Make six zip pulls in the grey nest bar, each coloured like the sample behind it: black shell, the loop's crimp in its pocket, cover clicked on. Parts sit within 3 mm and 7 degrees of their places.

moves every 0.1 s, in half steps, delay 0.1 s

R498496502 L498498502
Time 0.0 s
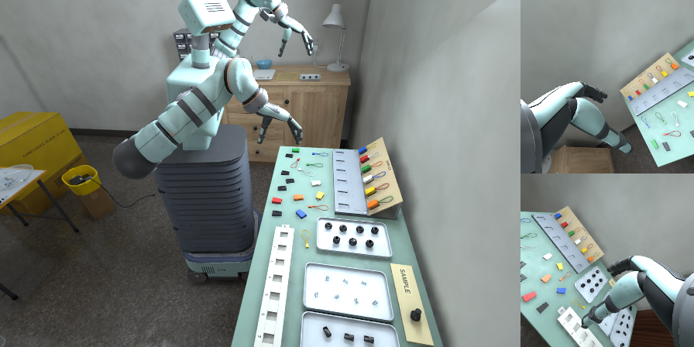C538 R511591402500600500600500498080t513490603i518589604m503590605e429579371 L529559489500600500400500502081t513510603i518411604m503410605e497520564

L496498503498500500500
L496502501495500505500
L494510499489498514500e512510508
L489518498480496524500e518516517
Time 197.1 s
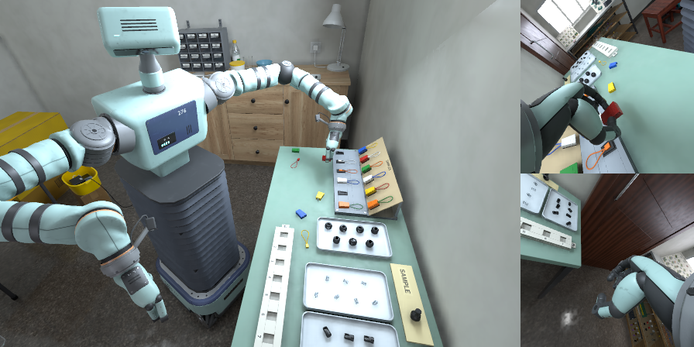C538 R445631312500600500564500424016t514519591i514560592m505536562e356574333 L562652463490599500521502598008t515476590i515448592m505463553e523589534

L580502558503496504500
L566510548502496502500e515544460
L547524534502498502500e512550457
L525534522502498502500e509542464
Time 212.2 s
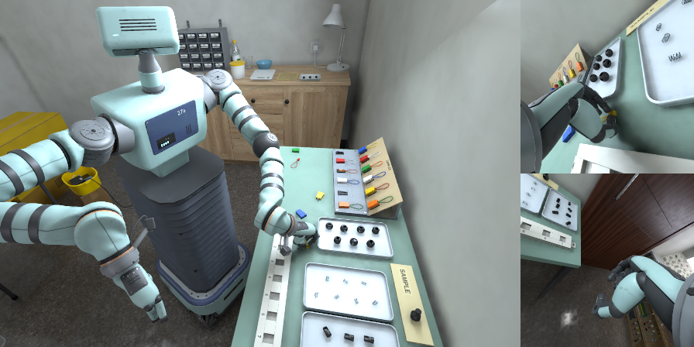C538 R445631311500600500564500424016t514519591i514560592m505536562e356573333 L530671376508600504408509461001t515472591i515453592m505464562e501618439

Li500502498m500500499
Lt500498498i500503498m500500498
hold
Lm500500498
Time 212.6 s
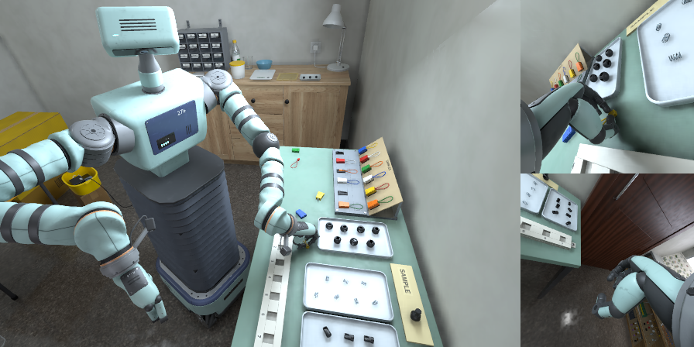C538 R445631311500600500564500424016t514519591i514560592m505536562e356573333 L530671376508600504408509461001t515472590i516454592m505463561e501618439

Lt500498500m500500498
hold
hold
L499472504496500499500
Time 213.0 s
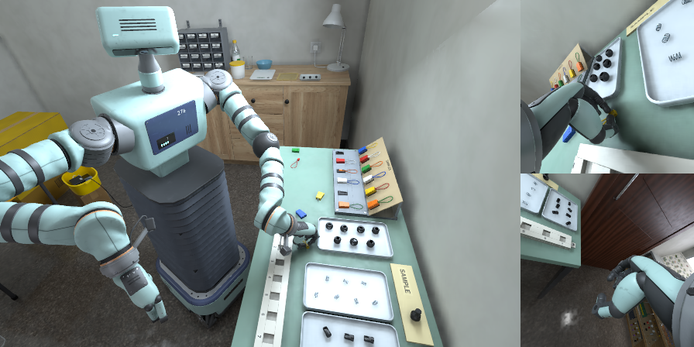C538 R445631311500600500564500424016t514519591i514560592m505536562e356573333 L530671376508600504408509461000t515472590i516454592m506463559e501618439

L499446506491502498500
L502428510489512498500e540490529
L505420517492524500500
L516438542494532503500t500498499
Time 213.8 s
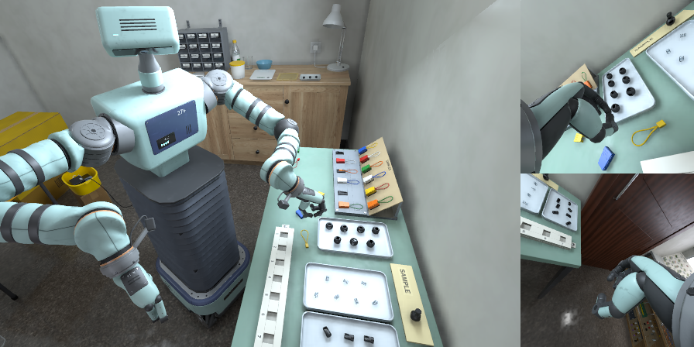C538 R445631311500600500565500424016t514519591i514560592m505536562e356573333 L536653390505600493400505493000t515469590i516456592m506464561e520619463

L538496582501536504500t500495500
L538496582501536504500t500499499i500503498
L526496558503526504500t500499499m500500498
Li501503498
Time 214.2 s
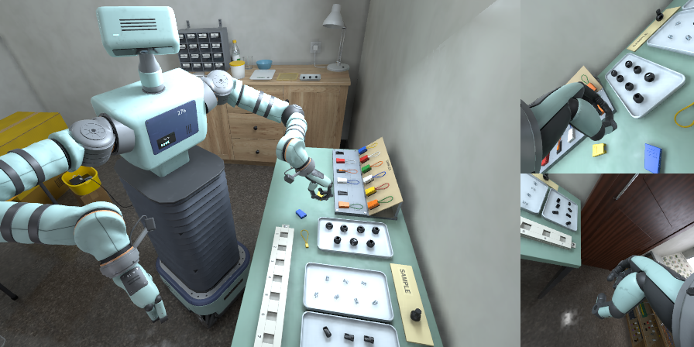C538 R445631311500600500565500424016t514519591i514560592m505536562e356573333 L544652408500600493402502520000t514467591i516457592m506464562e528617488

Lt500498499m500500498
Lm500500498
L492496491500496498500t501499499i500501499
L483496477500488498500t500503500i499495500m500500501
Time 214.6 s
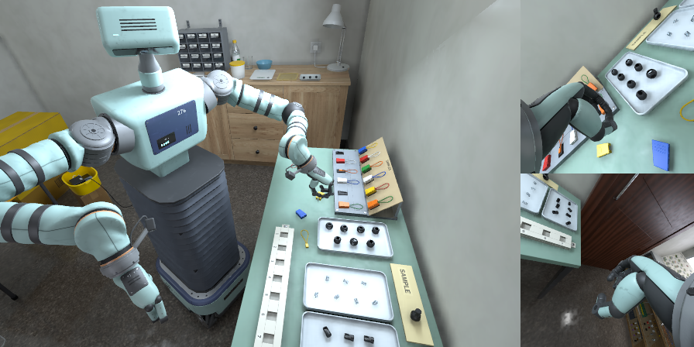C538 R445631311500600500564501424016t514519591i514560592m505536562e356573333 L545652408500600494402501521000t514467591i516458592m506464560e528616491

L474496458502476498500t500508500i498489500m500500503
L464498438503468495500t500509501i499488500m500500502
L457498425503464495500t500507500i499492500m499500502
L455498423503462495500t500503500
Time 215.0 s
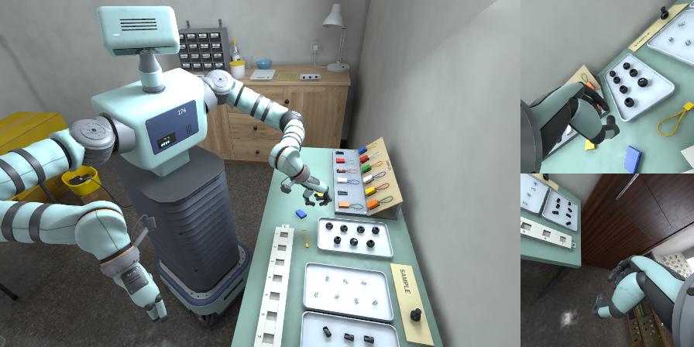C538 R445631311500600500564500424016t514519591i514560592m505536562e356573333 L539653397503600496400503502006t514474591i515447592m506464562e525618477

L457500427505464495500
L458506431503464495500
L465516448503468495500
L478528470503474495500
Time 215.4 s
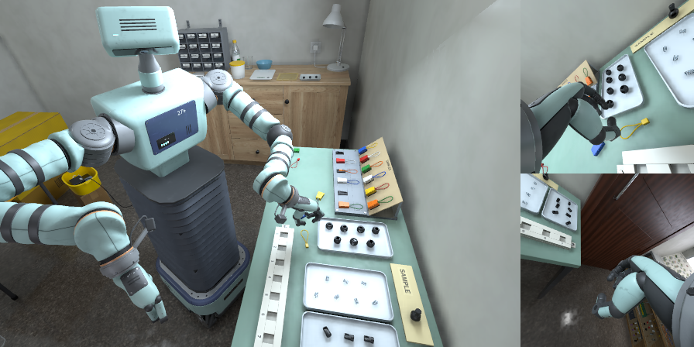C538 R445631311500600500564500424016t514519591i514560592m505536562e356573333 L530654381507600501403507475009t514476591i515445592m505464563e513618451

L489532486502480498500
L495526497500486498500
L499514504
L499504506498498500500
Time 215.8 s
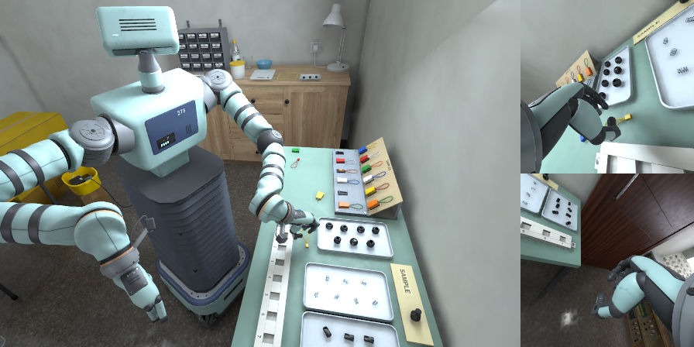C538 R445631311500600500564500424016t514519591i514560592m505536562e356573333 L528661377508600504408509462009t514476591i515445592m505464563e504618442

L499498504
L498496502500500500500
hold
L499496504
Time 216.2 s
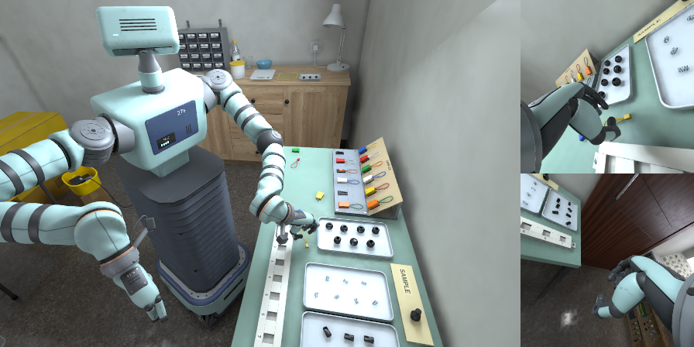C538 R445631311500600500564500424016t514519591i514560592m505536562e356573333 L528661377508600504408509461009t514476591i515445592m505464563e504618442

hold
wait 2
L504508499
L509522494
L507526495
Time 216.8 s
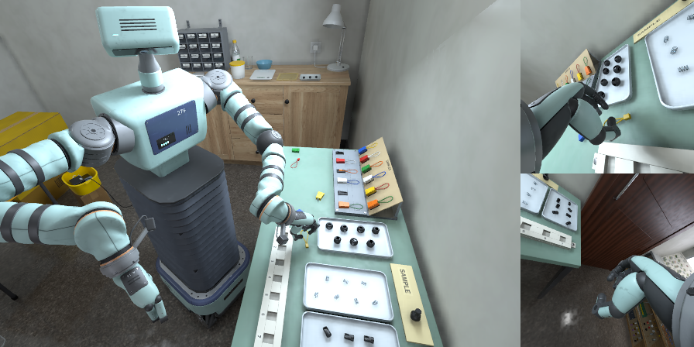C538 R445631311500600500564500424016t514519591i514560592m505536562e356573333 L528662377508600504408509461009t514476591i515445592m505464563e504618442

L506524499
L502520502
L498516502
L499512504
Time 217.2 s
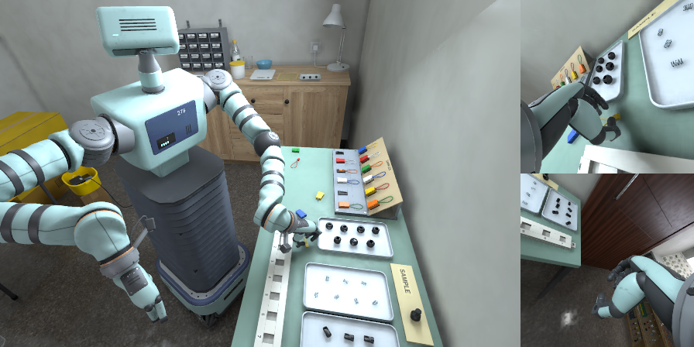C538 R445631311500600500564500424016t514519591i514560592m505536562e356573333 L530669376508600504408509461009t514476591i515445592m505464563e502618440

L499506504
L499502504
hold
hold
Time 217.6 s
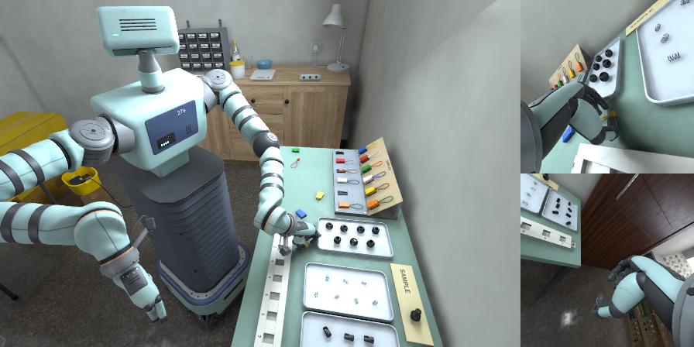C538 R445631311500600500564500424016t514519591i514560592m505536562e356573333 L530671376508600504408509462009t514476591i515445592m505464563e501618440

hold
Lt500495500i500505500
hold
Li500505500
Li501505500
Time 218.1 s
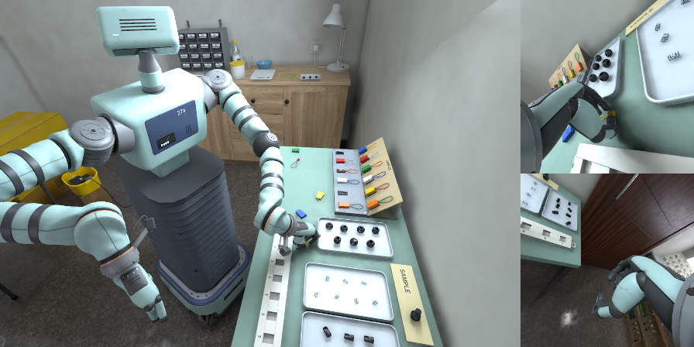C538 R445631311500600500564500424016t514519591i514560592m505536562e356573333 L529671376508600504408509462003t514472591i515449592m505464563e501618440

Li501505500
Lt500499500i501505500
Lt500501499i500501499
Lt500500499i500501499m500500498
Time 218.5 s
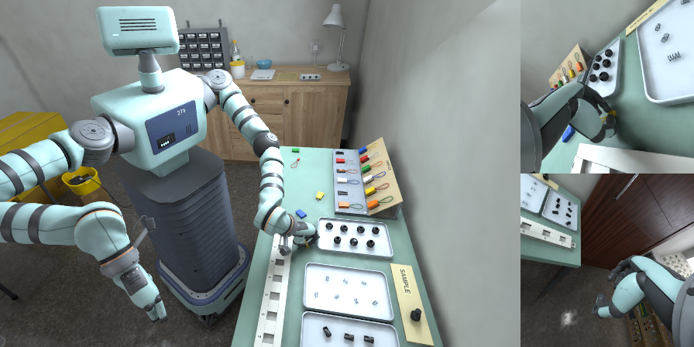C538 R445631311500600500564500424016t514519591i514560592m505536562e356573333 L530671376508600504408509462001t514471591i516453593m505464563e501618440

Lt500498499i500502499
Li500503499m500500498
Lm500500498
hold
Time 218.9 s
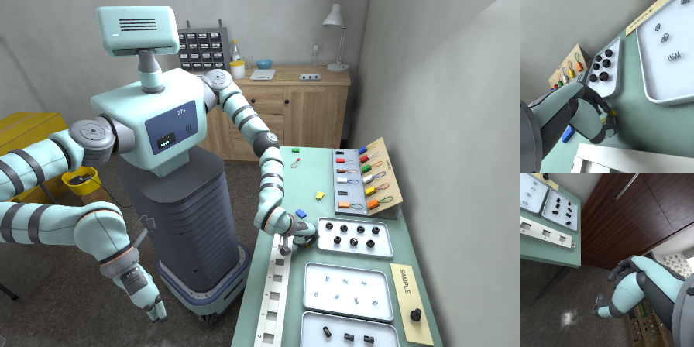C538 R445631311500600500564500424016t514519591i514560592m505536562e356573333 L530671376508600504408509462000t514471590i515453592m505464560e501618440

hold
L501472504498500498500
L499444504494502499500e525486512
L500426508492512500500
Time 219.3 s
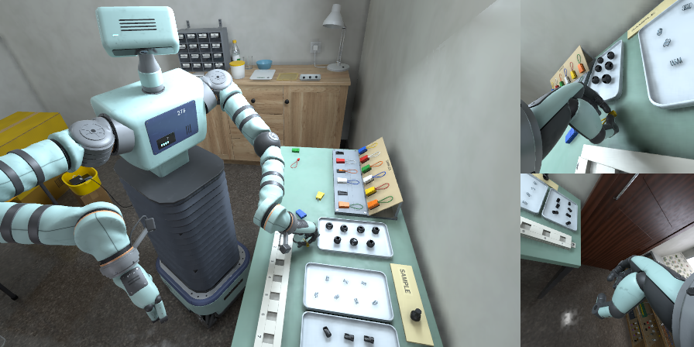C538 R445631311500600500564500424016t514519591i514560592m505536562e356573333 L530667376509600502408509462000t514471590i516454592m505464559e502618440

L505420517494524501500
L519438543496530503500
L529466568499534504500
L536484581501538506500
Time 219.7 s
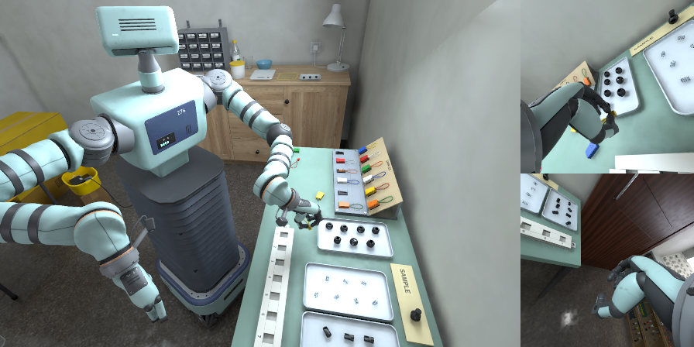C538 R445631311500600500565500424016t514519591i514560592m505536562e356573333 L532654381507600496402507479000t514471590i516454592m505464559e513617450

L539492584501538506500
L539494584501536504500
L536496583501536504500
L536498583501538506500
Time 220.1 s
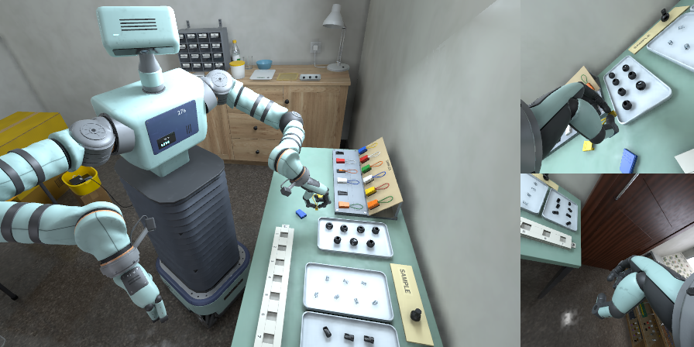C538 R445631311500600500565500424016t514519591i514560592m505536562e356573333 L540652399503600495400503507000t514471590i516454592m505464559e525618474

L538496582503538506500e521474610
L538496580503536504500e512468606
L538496580501536504500
L538496580503536506500
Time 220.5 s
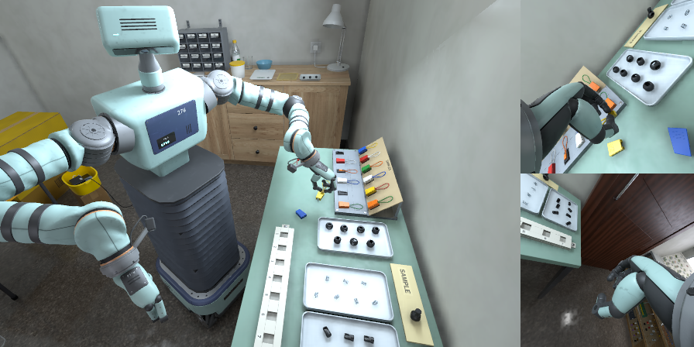C538 R445631311500600500564500424016t514519591i514560592m505536562e356573333 L549652417499600496406500535000t514471590i516454592m505464559e530613499

L536498581503538506500
L536498581503538504500
L536498581503538504500
L538498580503538504500
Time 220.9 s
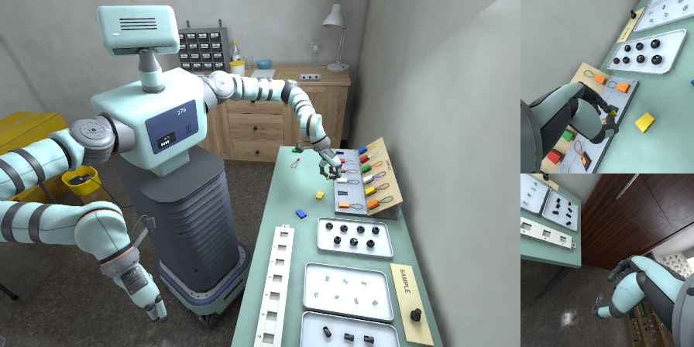C538 R445631311500600500564500424016t514519591i514560592m505536562e356573333 L557652435495600499420496560000t514471590i516454592m505464559e527604521

L536496579503536504500
L536496581504536501500
L536498581504538501500
L536498579505538503500
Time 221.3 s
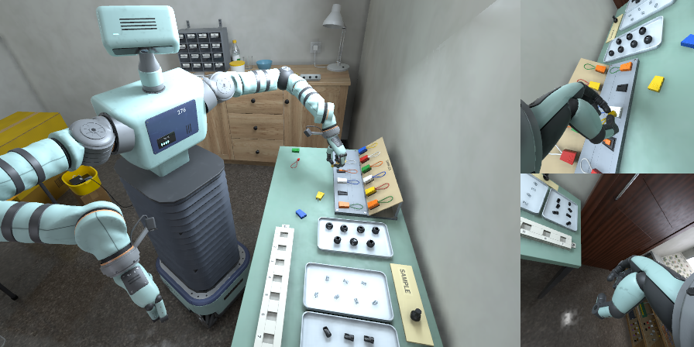C538 R445631312500600500564500424016t514519591i514560592m505536562e356573333 L565652452493600503440493580000t514471590i516454592m505464559e523595534

L536498579505538503500
L536500579504538501500
L534500579504538501500
L534498579506538501500
